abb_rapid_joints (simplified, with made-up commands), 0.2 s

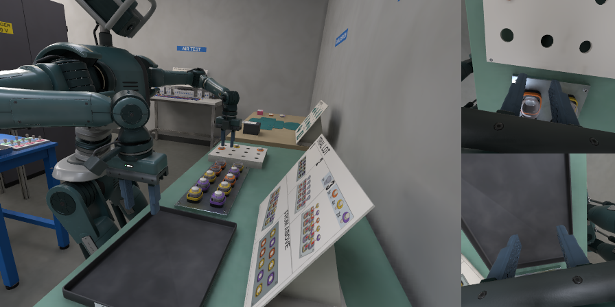R joints 107 103 -110 129 -90 86 -51, 282 -395 131, 2 11 -99, -98 21 0, 50. L joints 94 53 -105 108 -91 78 -52, 438 237 99, 0 0 -100, 96 -29 0, 32. Torso joints 439. Base. Camera 468 -856 414, -1 95 -31, 100 3 7
T_ROB_R: MoveAbsJ [106.5,103.4,-109.9,129.5,-90.4,85.6,-51.3], v10, fine, tool0;
T_ROB_R: g_MoveTo 50.5;
T_ROB_L: MoveAbsJ [93.8,52.8,-105.2,107.6,-91.5,77.8,-52.0], v10, fine, tool0;
T_ROB_L: g_MoveTo 32.1;
Set_torso [438.5];
Set_base [0.0,0.0,0.0];

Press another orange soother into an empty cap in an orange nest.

T_ROB_R: MoveAbsJ [106.5,103.4,-109.9,129.5,-90.4,85.6,-51.2], v10, fine, tool0;
T_ROB_L: MoveAbsJ [93.9,62.7,-105.5,109.4,-92.3,78.2,-61.5], v300, fine, tool0;
Set_base [0.1,-0.1,0.0];
